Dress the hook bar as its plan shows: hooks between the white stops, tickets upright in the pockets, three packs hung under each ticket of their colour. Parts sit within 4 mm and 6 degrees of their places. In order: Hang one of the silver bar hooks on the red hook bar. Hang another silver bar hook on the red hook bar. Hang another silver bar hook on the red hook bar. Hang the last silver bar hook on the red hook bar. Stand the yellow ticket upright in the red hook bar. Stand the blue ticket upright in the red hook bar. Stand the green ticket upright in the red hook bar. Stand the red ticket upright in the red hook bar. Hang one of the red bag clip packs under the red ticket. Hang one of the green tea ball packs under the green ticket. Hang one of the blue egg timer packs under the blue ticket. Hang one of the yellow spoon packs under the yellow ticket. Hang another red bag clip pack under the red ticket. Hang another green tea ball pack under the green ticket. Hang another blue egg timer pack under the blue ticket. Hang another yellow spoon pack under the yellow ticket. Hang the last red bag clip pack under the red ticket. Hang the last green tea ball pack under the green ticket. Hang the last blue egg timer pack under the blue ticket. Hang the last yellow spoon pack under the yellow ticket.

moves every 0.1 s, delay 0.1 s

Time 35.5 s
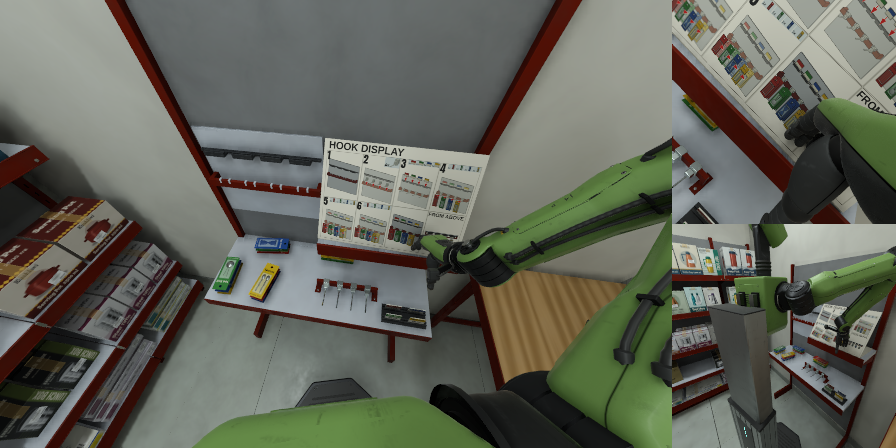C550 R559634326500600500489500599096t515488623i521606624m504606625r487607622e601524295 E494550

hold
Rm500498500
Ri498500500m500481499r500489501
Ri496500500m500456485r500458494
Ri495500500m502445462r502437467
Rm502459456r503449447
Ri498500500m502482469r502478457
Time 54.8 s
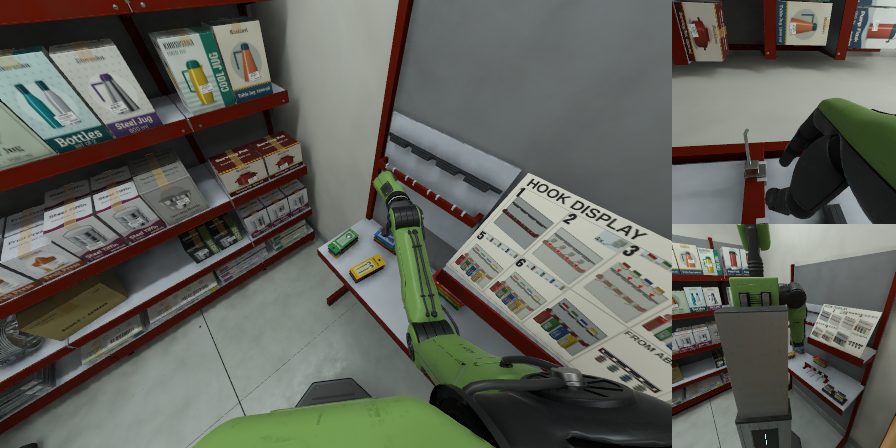C550 R546623397546546576433462563015t515525624i515568625m507543574r490540566e551628276 E494550

B475500494
R501498497500500500500 B462500490
B457501488
B462500488
B475500493
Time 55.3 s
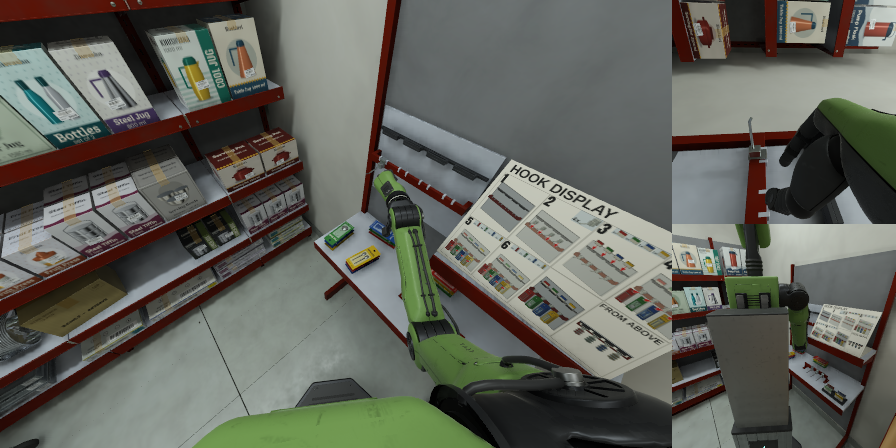C550 R547622398546546576433462563015t515525624i515568625m507543574r490540566e551628275 E494550

hold
R498505509
hold
hold
hold
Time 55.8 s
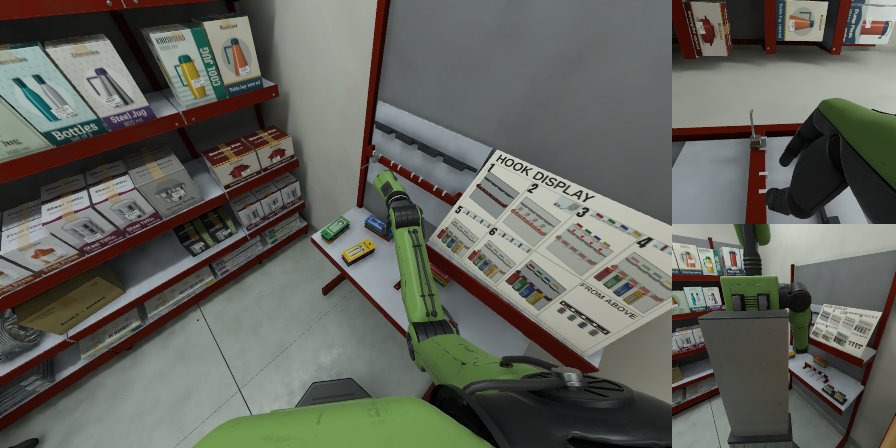C551 R547623396546546576433462564015t515525624i515568625m507543574r490540566e551628274 E494550

hold
hold
hold
hold
hold
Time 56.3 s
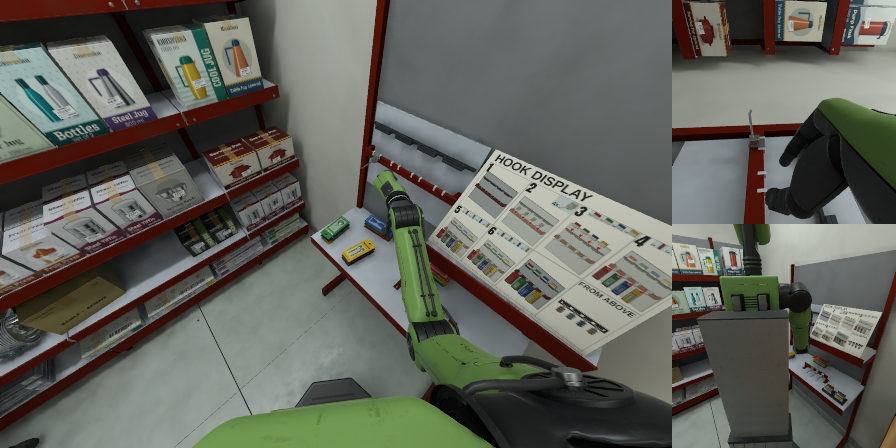C550 R547623397546546576433462563015t515525624i515568625m507543574r490540566e551628275 E494550

R501504496
R501511495499500500500
R503523492497500500500
R504533487496500500500
R506542482496500500500
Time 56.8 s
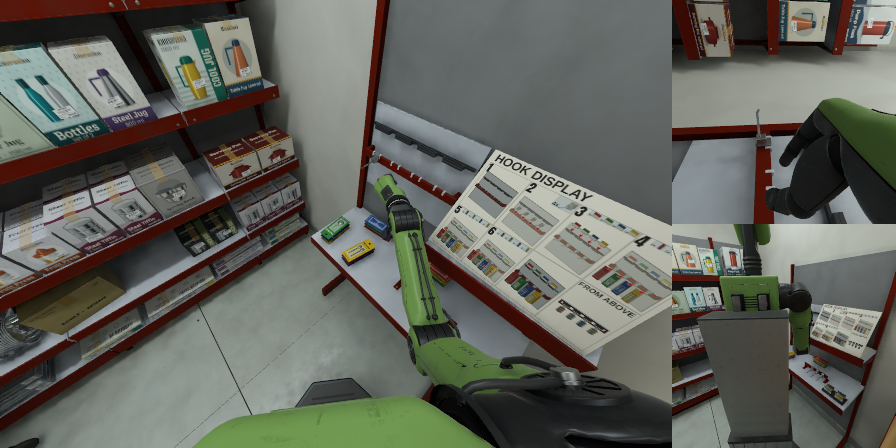C550 R548630394546548575433464565015t515525624i515568625m507543574r490540566e552630271 E494550

R507545478495500500500
R508547475495500500500
R509547474495500500500
R509546472494500500500
R510545471494500500500
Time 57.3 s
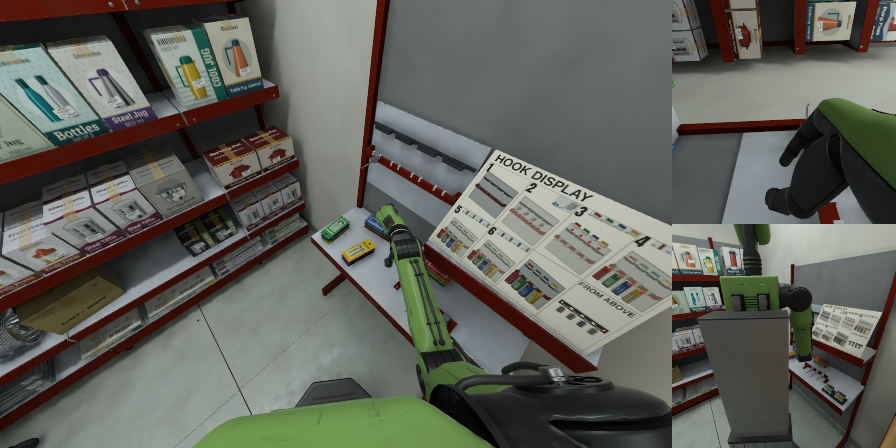C550 R552654382546554570433470567015t515525624i515568625m507543574r490540566e555633259 E494550

R511544469494500500500
R511544467494500499500
R512542465494500499500
R513540465494500499500
R513538464494500499500
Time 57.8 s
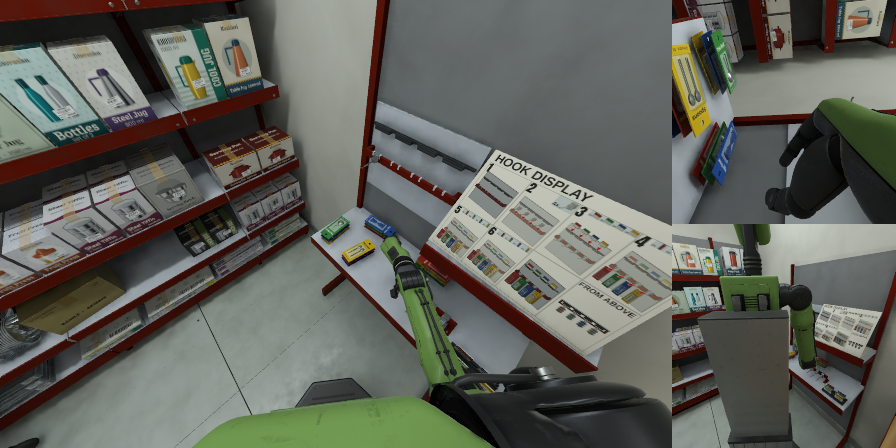C550 R558678364547561564433478570015t515525624i515568625m507543574r490540566e560634245 E494550

R514538463493500499500
R515537462493500499500
R516535462493500498500
R517532463493500498500
R518529465493501498500
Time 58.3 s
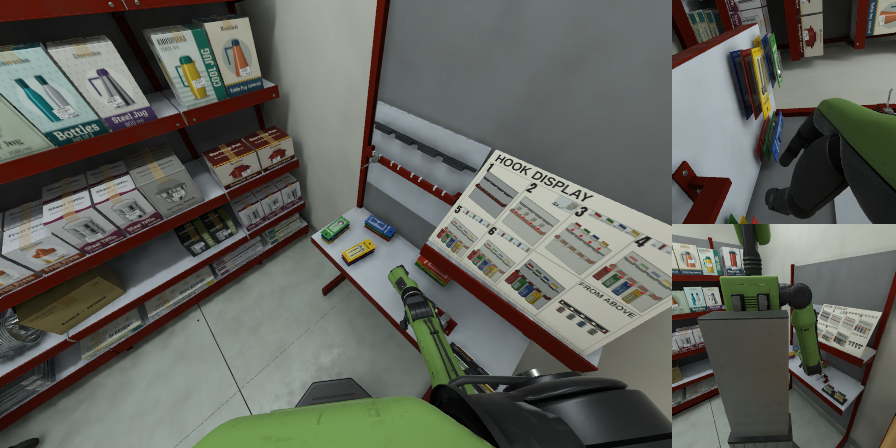C550 R566697344549567556432489573015t515525624i515568625m507543574r490540566e564633234 E494550

R517525469493501498500
R515520475494500497500
R512514482496500498500
R509509488497500498500
R505505494
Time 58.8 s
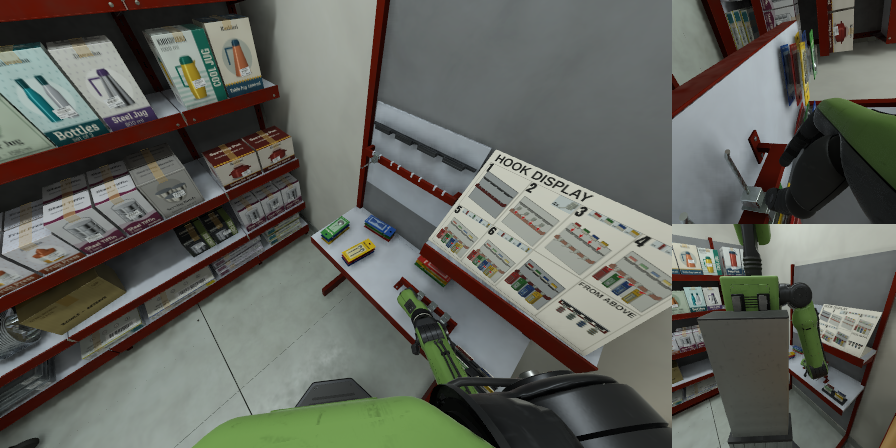C550 R574708330552570549433498574015t515525624i515568625m507543574r490540566e568632229 E494550

hold
hold
hold
R502503502
R505507505
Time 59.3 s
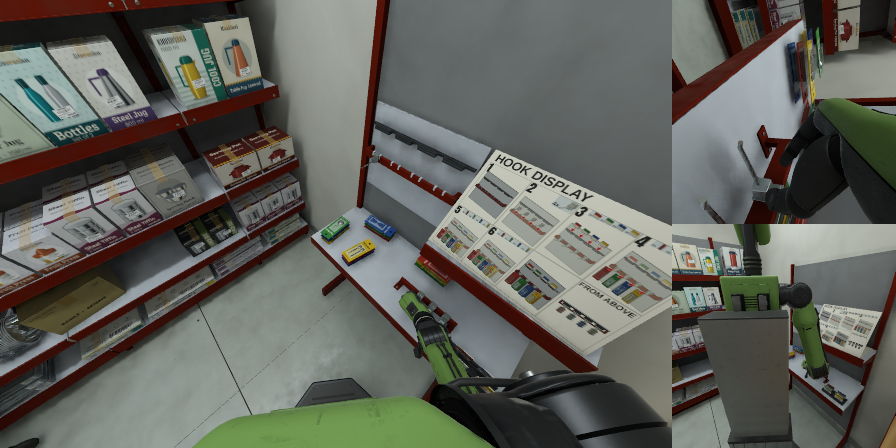C550 R575710329553570548433500574015t515525624i515568625m507543574r490540566e568632230 E494550

R508510508501501499500
R509511509
R508510508500501499500
R506508506
R504506504
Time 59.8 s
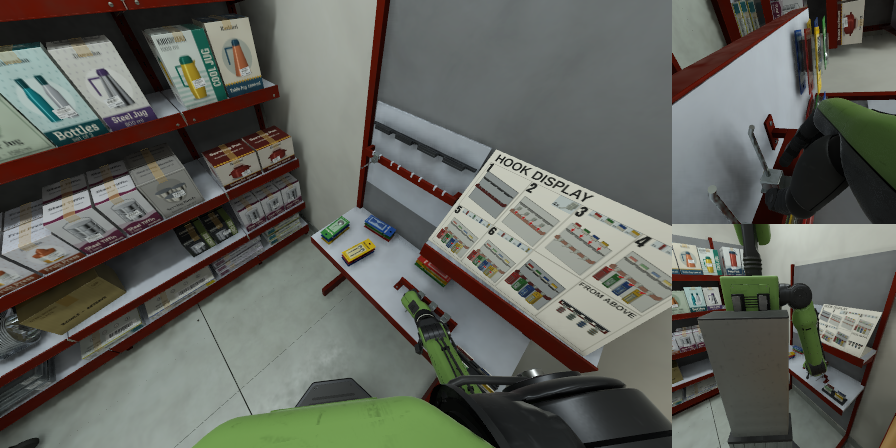C550 R579715333554569548434500575015t515525624i515568625m507543574r490540566e567633237 E494550

R503505502500500500500
hold
R501500501500500500500
hold
R500500500t500504500i500495500
hold
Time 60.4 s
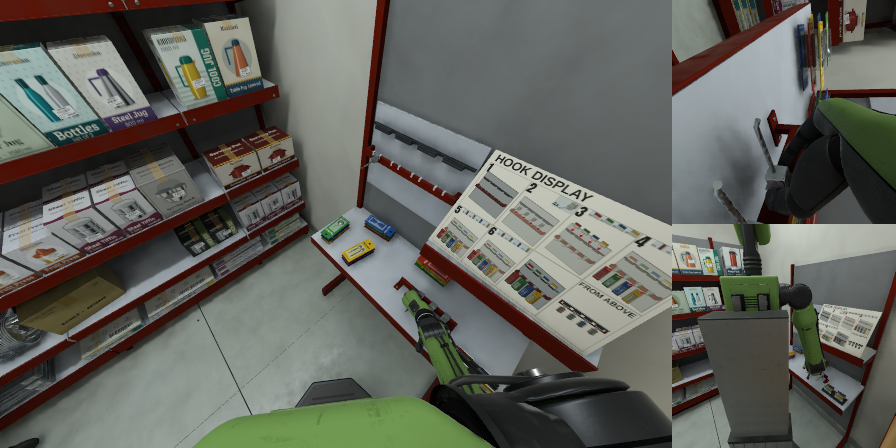C550 R580716334555569548434500575015t515525624i515568625m507543574r490540566e567633239 E494550

Rt500504500i501494500
Rt500504500i501494500
Ri501494500
Rt500503500i500496500
R500500500t500502500i500496499
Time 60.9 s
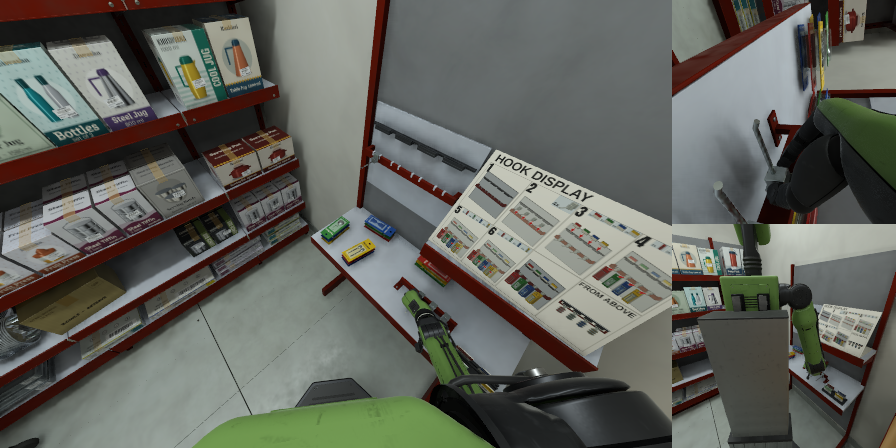C550 R580716334555569548434500575007t515530624i516561626m507543574r490540566e567633239 E494550

Rt500506498i501492497m500500498r500500498
Rt500508498i501491497m500500497r500500497
Rt501510497i502490497m500500497
Rm500500497r500500497
Rm500500497r500500497
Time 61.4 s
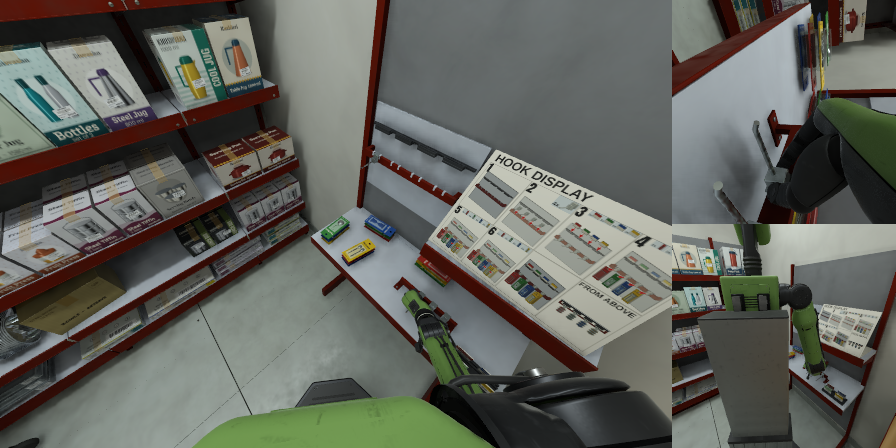C550 R580716334555569548434500575005t515531624i516559626m507543571r490540563e567633239 E494550

Ri501491497m500500497
Rm500500497r500501497
hold
R500497500m500500497r500501497
R500493500
R500487500m500500497r500501498
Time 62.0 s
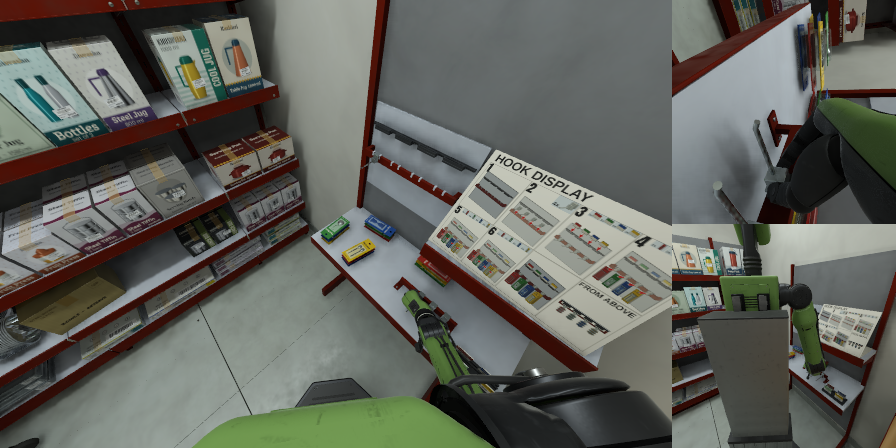C550 R580715334555569548434500575005t515531624i516559626m507544565r490541557e567633238 E494550

R500482500
R500480500
R499479502m500501499r500501499
R495478506501500501500
R491476511
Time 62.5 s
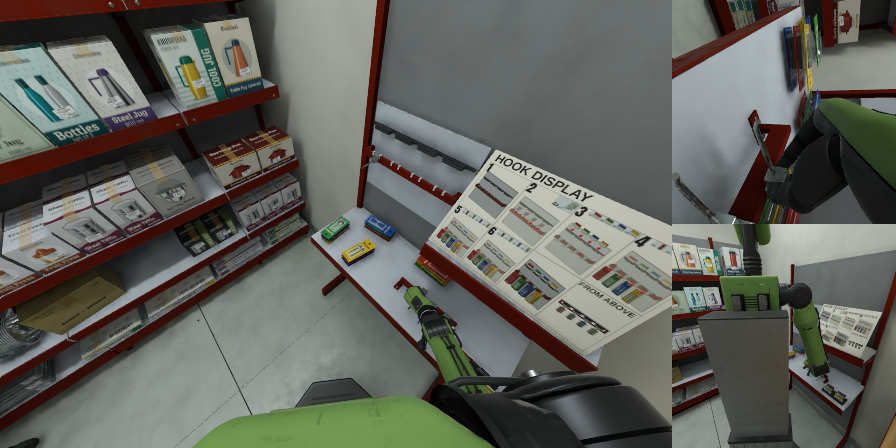C550 R580706334554569548434500575006t515531624i516559626m507544563r490543556e571631233 E494550

R486475518502500502500
R481474526503501503500
R476474533503501504500
R473474539503502504500
R472474542503501504500
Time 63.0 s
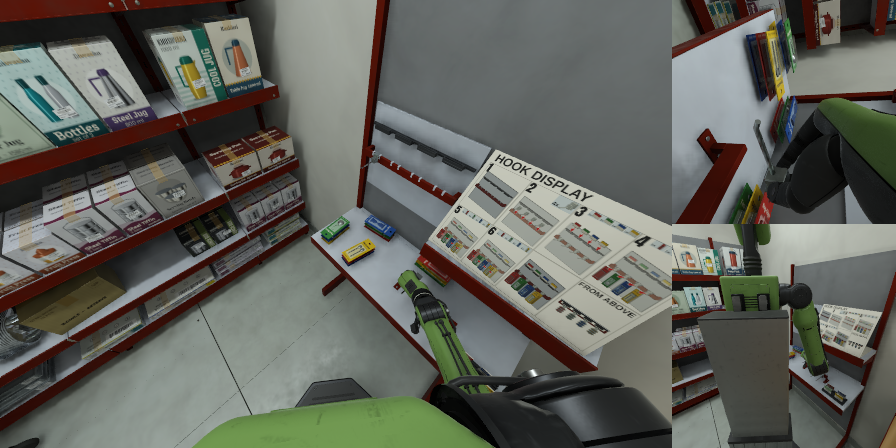C550 R569691349551570550436493576006t515531624i516559626m507545563r490543556e566633239 E494550

R473473543503501504500
R476473542503501503500
R478472543502500503500
R478471543502500502500
R480469543502500502500
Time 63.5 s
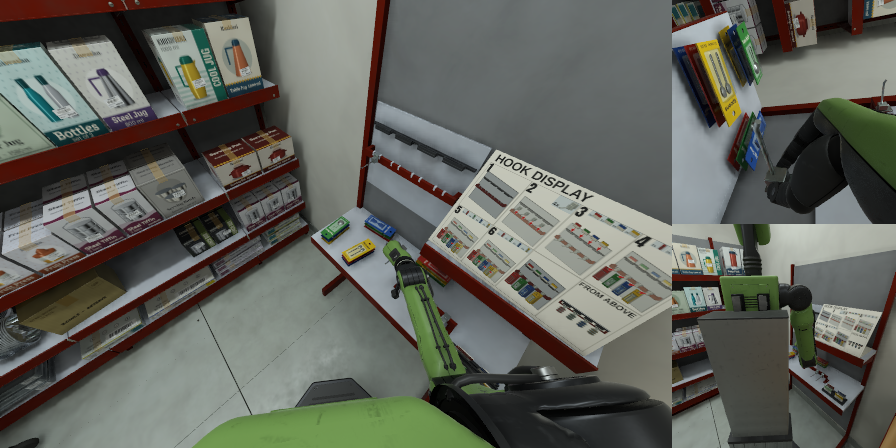C550 R557678370548570552437486577006t515531624i516559626m507545563r490543556e555633258 E494550

R481468542502499501500
R482465542503499501500
R484463541
R486462539502499500500
R486461538
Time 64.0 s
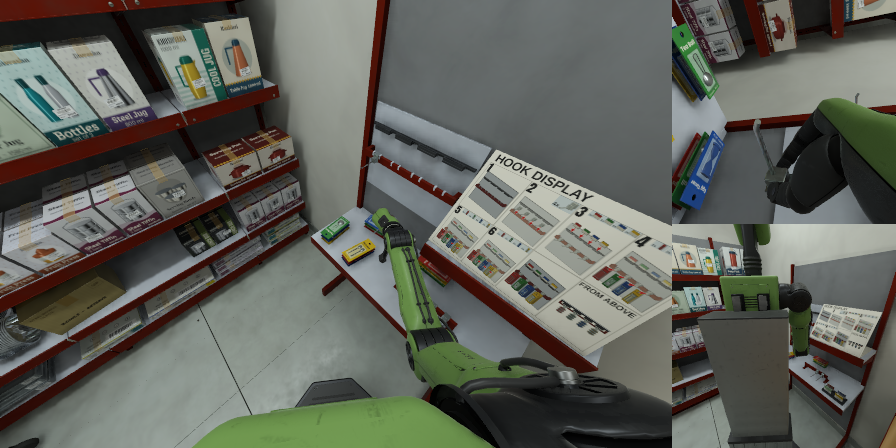C550 R547658395546569556436482575006t515531624i516559626m507545563r490543556e548627278 E494550

R487459538501498499500
R489457537501498499500
R491457535501498498500
R494456533
R497455531500499497500
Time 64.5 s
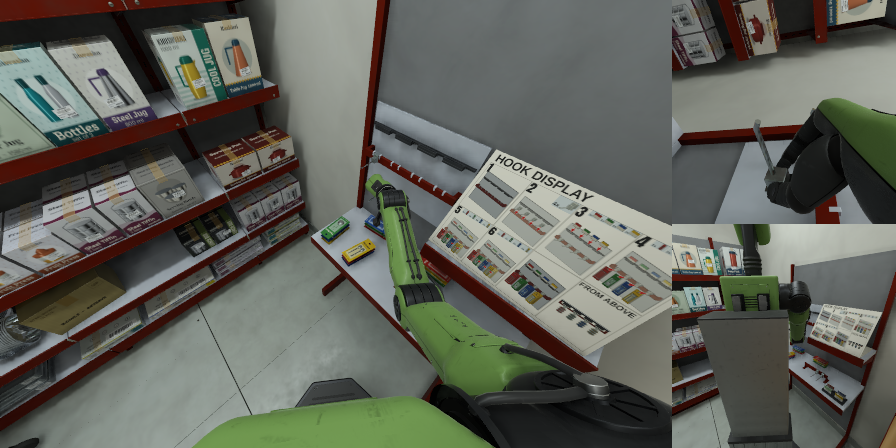C550 R542635414547567558434482573006t515531624i516559626m507545563r490543556e543614298 E494550

R502457529498499496500
R508461526496500496500
R514471520494501496500
R518486512492501496500
R518498505492501496500
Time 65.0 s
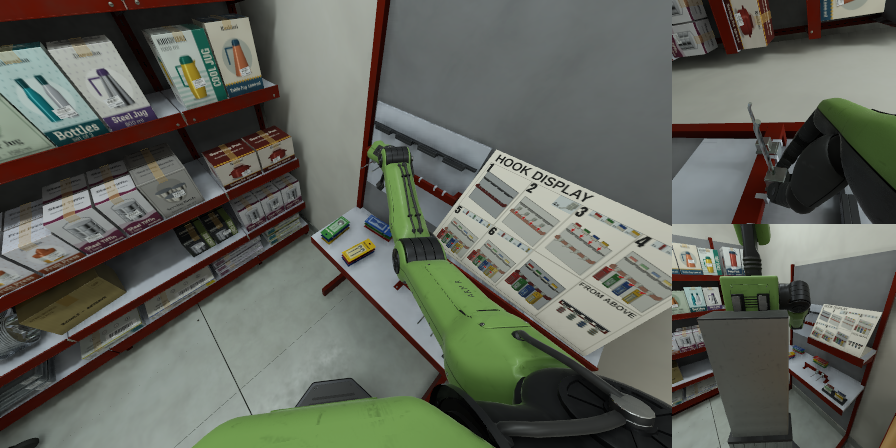C550 R547618426552568552433494574006t515531624i516559626m507545563r490543556e544595312 E494550

R515504500494501497500
R509505498496501499500
hold
R501500500
hold
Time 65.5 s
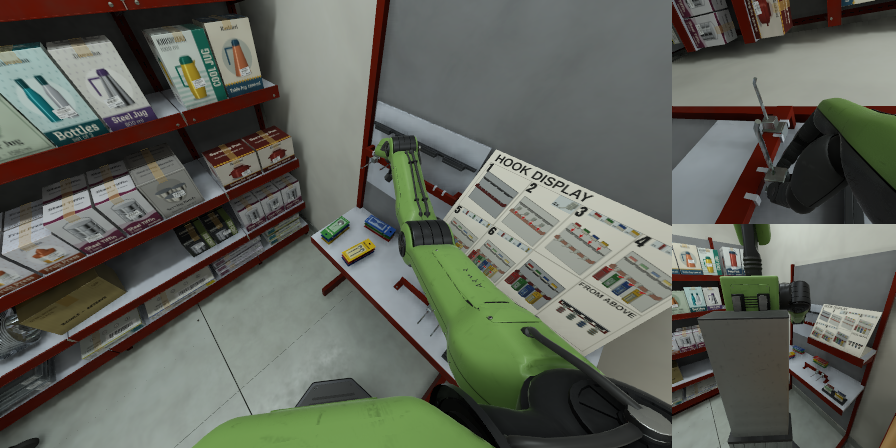C550 R552620426554570547434500575006t515531624i516559626m507545563r490543556e545592314 E494550

R500500500
R500501500
R500504500501499499500
R500507500502499499500
R501509500502499499500
R501508500502499499500
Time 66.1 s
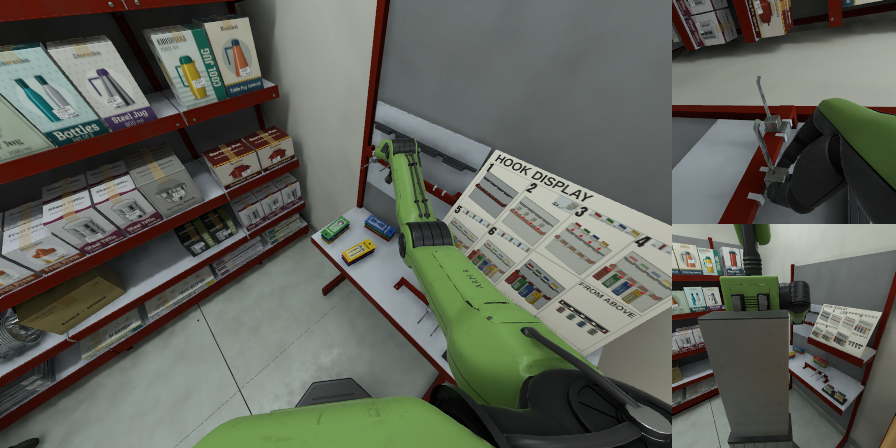C550 R552622426555568549434500575006t515531624i516559626m507545563r490543556e545594314 E494550

R502507501
R502506501
R501505501500500500500
R500507500
R500510500
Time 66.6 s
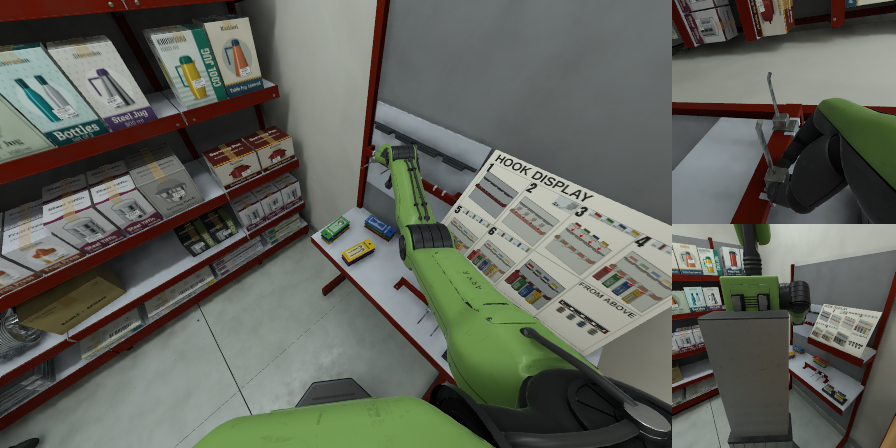C550 R553626427555567550433499575006t516531624i516559626m507545563r490543556e546594314 E494550

R500511500
R499510500
R499508499
R499506499
R500504500
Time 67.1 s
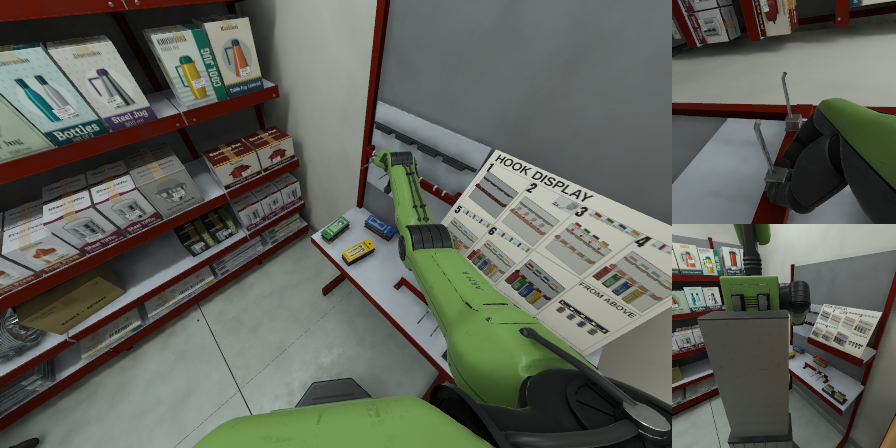C550 R553631427555567550433499574006t516531624i516559626m507545563r490543556e545594313 E494550

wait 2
Rt500507498i501493498
R499501500t500502500i500498500
Rt500499500i500501500
Rt500498500i500502500
Rt501497500i500503500
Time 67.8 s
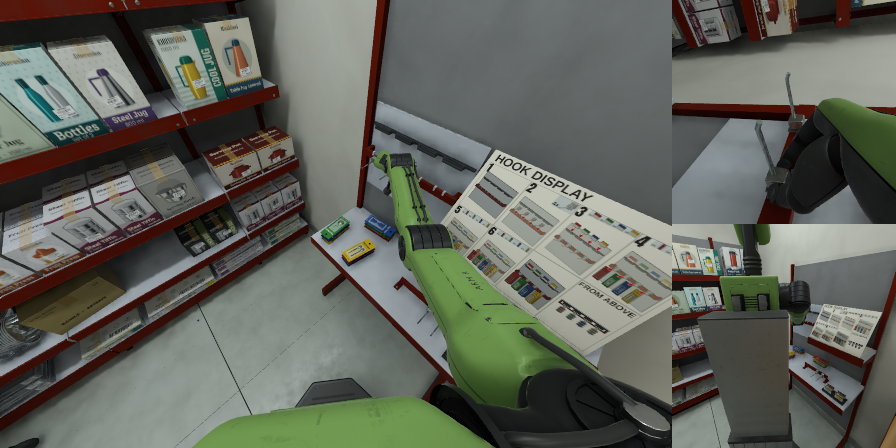C550 R553631427555567550433499574008t515530624i516561626m507545563r490543556e545594313 E494550

R500500500t501496500i500504500
Rt500497500i499504500m500500501r500499501
Rt499500500i500503500m500500504r500499505
Rt500501500m500499504r500499505
Rt500501500m499499507r500499505
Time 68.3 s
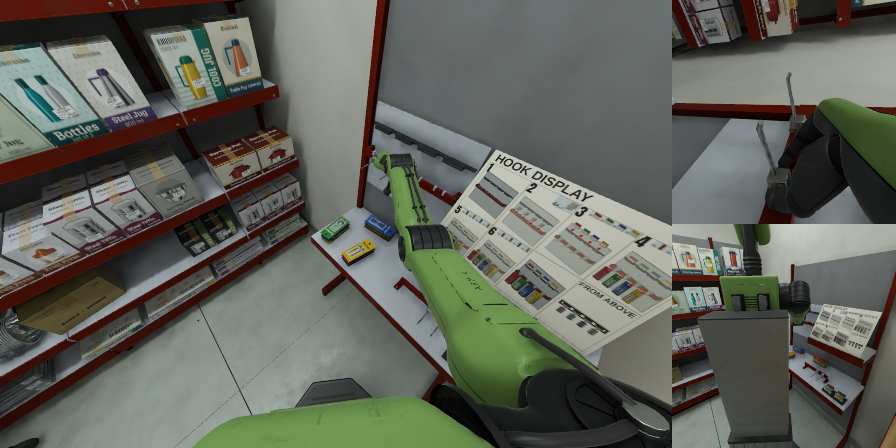C550 R553632427555567550433499574014t515526624i515566626m507544565r490542558e545594313 E494550

R500499500t500499500i500502499m499500505r500499505
R497496498m500501504r500499505
R494492495500499500500m500500502
R489487491500499501500t500499500m500500502
R487482487501499501500m500500502
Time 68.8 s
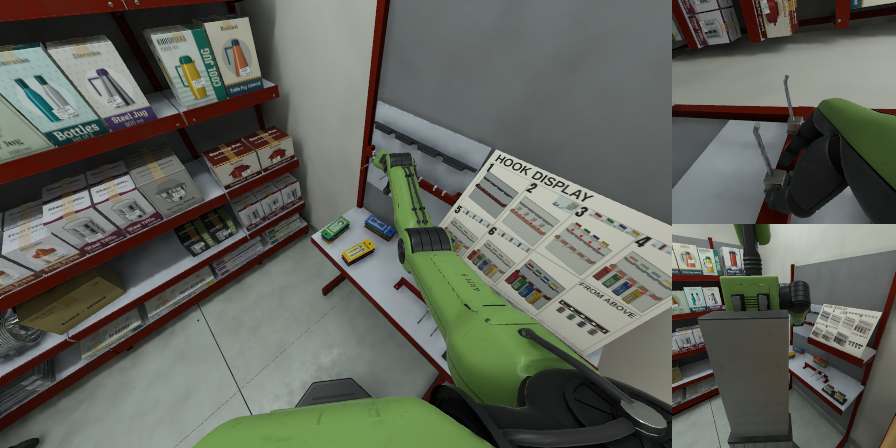C550 R550628425554567550433499574015t515526624i516568625m506544572r490541566e545598311 E494550

R486480483503499502500m500500502
R487480479506499502500
R492488476510499503500
R497498473513500504500
R503512470513501504500
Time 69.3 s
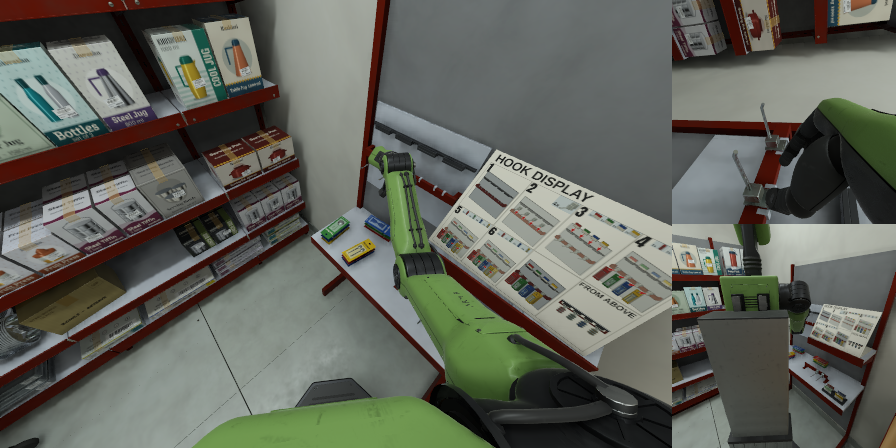C550 R545621415551563559432488572015t515526624i516568625m506544574r490541566e545613299 E494550

R506523468512501503500
R508533467509500502500
R508538468505500502500
R508542468502500502500
R509543469501500502500
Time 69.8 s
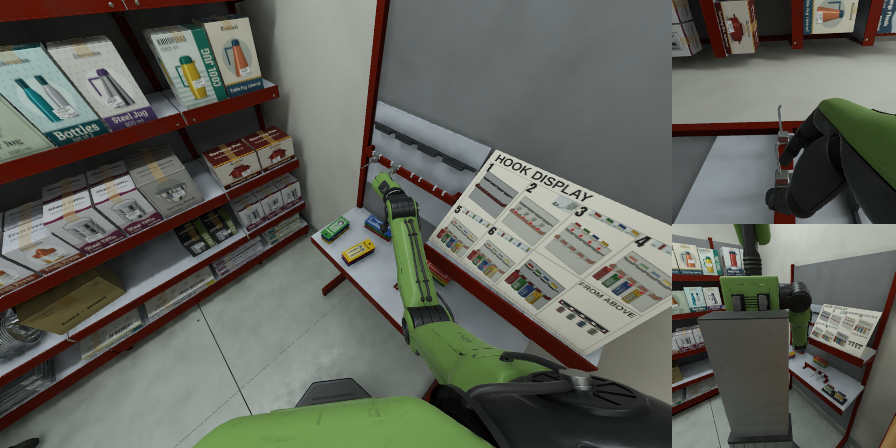C550 R548635398548556568433473569015t515526624i516568625m506544574r490541566e550628276 E494550

R510544468499500501500
R510544467498500501500
R511544465498500501500
R512542465497500500500
R512541464496500500500
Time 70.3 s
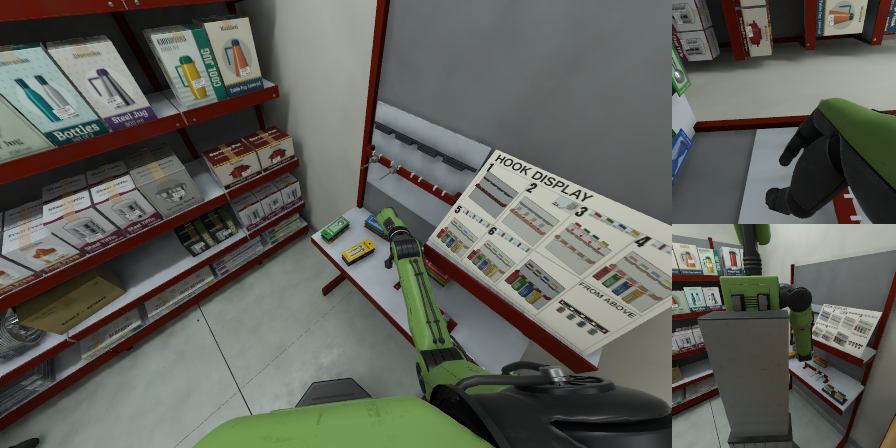C550 R553659380546558567434473570015t515526624i516568625m506544574r490541566e556633258 E494550

R513540464496500500500
R514540463496500500500
R515538462496500499500
R516537461495500499500
R517535460495500499500
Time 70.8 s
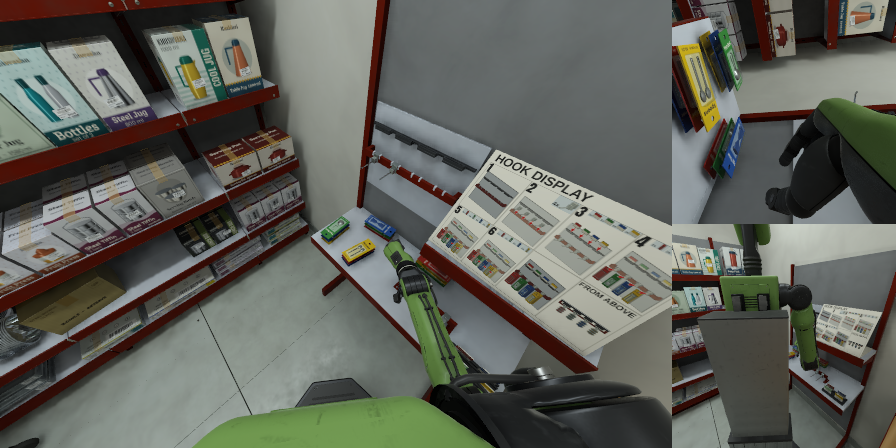C550 R560680360547563562433478571015t515526624i516568625m506544574r490541566e562634242 E494550

R519533459495500499500
R520533459494500499500
R521531459494500498500
R521528459494500498500
R522526461494500498500
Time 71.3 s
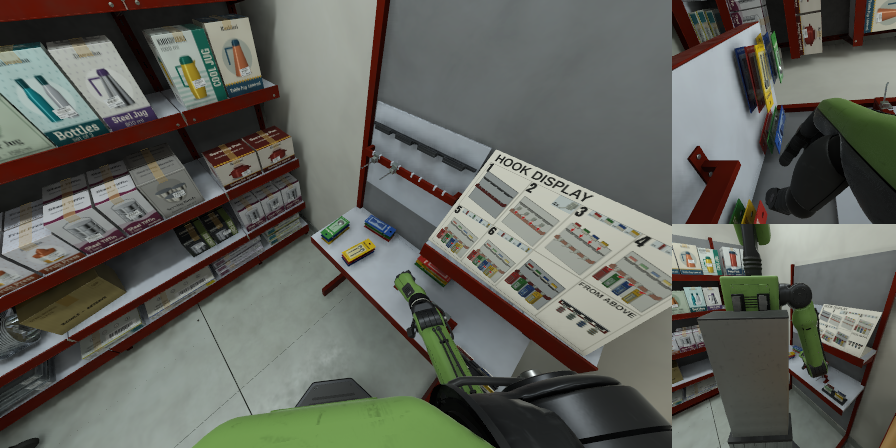C550 R571697338548568556433487573015t515526624i516568625m506544574r490541566e569631229 E494550

R522523464494500497500
R521519469494500497500
R518515475495500497500
R514511482496500498500
R511507488497500498500
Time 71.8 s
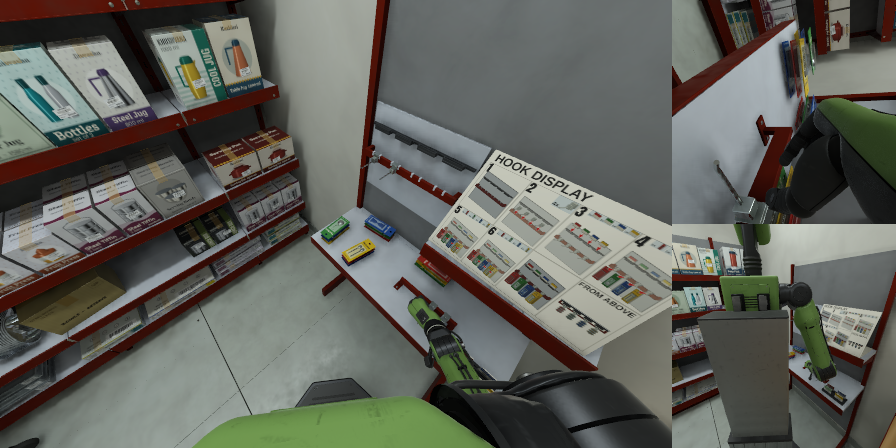C550 R582708321551571549432498573015t515526624i516568625m506544574r490541566e575628223 E494550

R506503494
hold
hold
hold
R502503503
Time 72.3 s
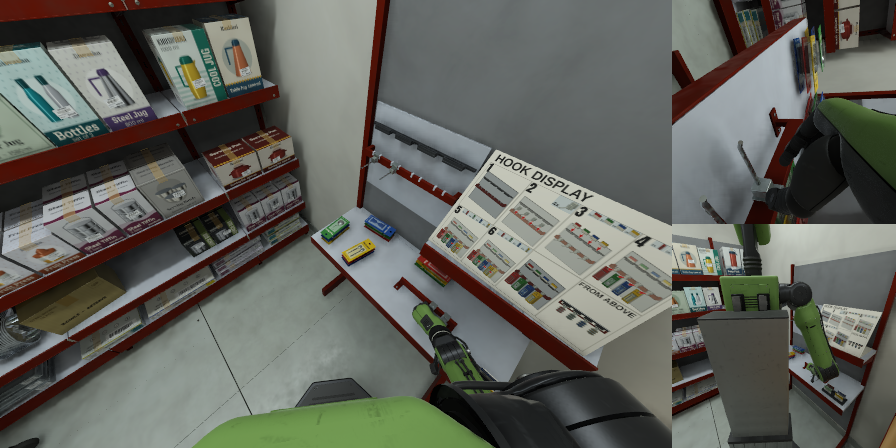C550 R584709318552571548432500574015t515526624i516568625m506544574r490541566e576627222 E494550

R505507505501501499500
R508510508
R509512508501501499500
R507510508501501499500
R506508506
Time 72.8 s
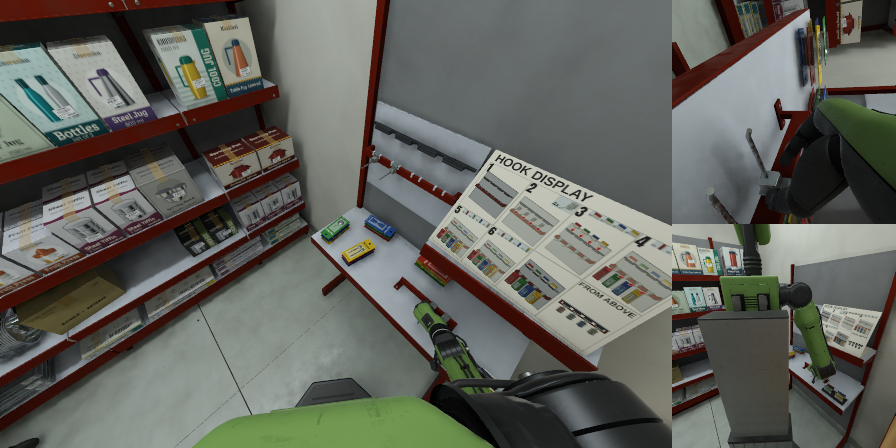C550 R588714322554569548433500575015t515526624i516568625m506544574r490541566e574629229 E494550

R505505504500501499500
R503504503
hold
R501501501
hold
